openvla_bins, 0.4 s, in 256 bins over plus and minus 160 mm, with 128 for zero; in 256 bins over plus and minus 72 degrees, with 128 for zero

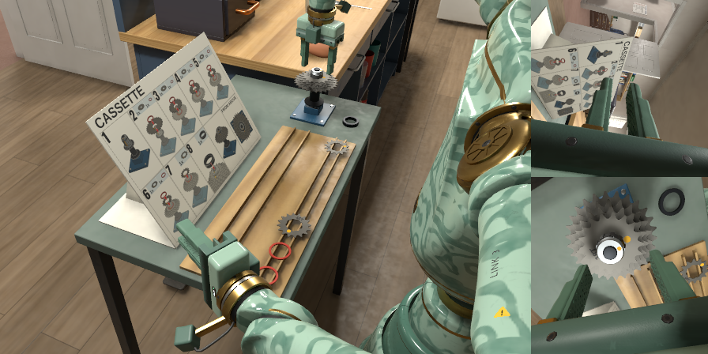R 135 -291 1245, 0 76 65, 82 37 -44, 65. L -112 83 684, -62 -51 60, 1 -77 -63, 17. Base. Camera 734, 1 -77 -64

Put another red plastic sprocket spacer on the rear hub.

115 179 67 138 100 99 123 128 128 128 128 128 128 40 128 128 128
